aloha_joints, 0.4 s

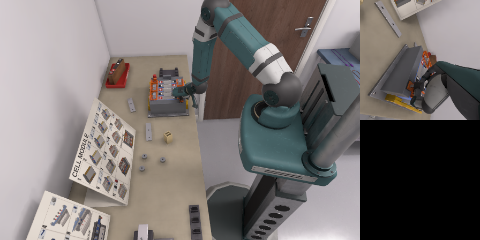R joints 38 58 120 -46 -48, 452 -327 109, -2 -55 -83, 100 -3 0, 7, tips 18 30 106, 18 61 108, 6 44 68. Torso joints 845. Base. Camera 244 579 936, 16 -65 -74, -97 -22 -1
[0.665, 1.013, 2.089, -0.803, -0.832, 0.07, 0.018, 0.030, 0.106, 0.018, 0.061, 0.108, 0.006, 0.044, 0.068, 0.845, 0.000, 0.000, 0.000]

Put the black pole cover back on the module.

[0.664, 1.050, 2.069, -0.821, -0.831, 0.00, 0.019, 0.038, 0.103, 0.020, 0.051, 0.104, 0.006, 0.044, 0.063, 0.845, 0.000, 0.000, 0.000]
